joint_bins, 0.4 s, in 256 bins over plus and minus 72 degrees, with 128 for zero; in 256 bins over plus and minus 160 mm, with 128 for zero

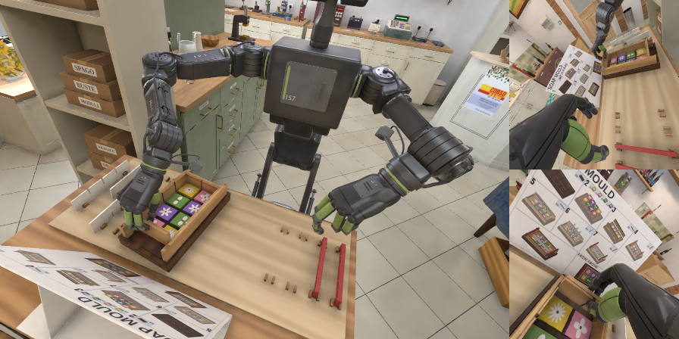R joints 88 46 -100 85 53 -55 60, 626 -277 123, 4 -5 -100, 99 -11 5, 8, tips 14 36 124, 24 59 125, 6 58 125, -10 43 55, -22 42 51. L joints 72 37 -48 84 85 -83 -23, 557 155 250, 0 0 -100, -47 88 0, 60, tips 15 -9 125, 24 -84 125, 6 -84 126, -10 -40 66, -21 -39 59. Torso joints 460. Base. Camera 926 52 647, -75 -18 -64, -31 95 10

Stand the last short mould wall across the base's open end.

125 127 128 127 125 130 130 0 128 128 128 128 128 128 128 128 128 128 128 128 128 128 128 128 128 128 128 128 128 128 162 128 128 128 128 128 128 128 128 128 128 128 128 128 128 128 128 128 128 128
